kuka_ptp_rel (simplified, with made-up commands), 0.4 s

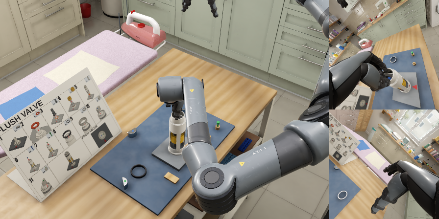R joints 61 72 -27 97 -109 89 -148, 586 -231 1302, 0 0 -100, 100 0 0, 96, tips 17 -13 122, 29 106 123, 6 107 125, -18 107 121. L joints 48 62 -51 119 80 -56 -7, 527 74 1076, -1 -2 -100, -39 92 -2, 20, tips 17 -29 123, 25 -65 125, 6 -65 124, -13 -40 66. Torso joints 786. Base. Camera 143 916 1940, 34 -65 -68, -89 -45 0

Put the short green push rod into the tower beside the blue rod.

R: PTP_REL {A1 0.09, A2 -0.09, A3 -0.06, A4 -0.06, A5 -0.06, A6 0.04, A7 0.01}
L: PTP_REL {A1 2.35, A2 -7.47, A3 -4.69, A4 3.29, A5 -9.52, A6 -1.82, A7 9.70}
L: GRIP(21.6)
L: SET_middle({middle_x 0.0, middle_y -0.9, middle_z 0.0})
